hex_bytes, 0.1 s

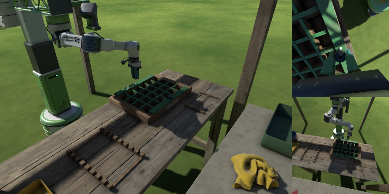R -93 626 1288, 0 100 0, -65 0 76, 31. Base. Camera 748, -1 53 85, 100 2 0

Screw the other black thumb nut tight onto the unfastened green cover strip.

80080185B800800800FFF800800800
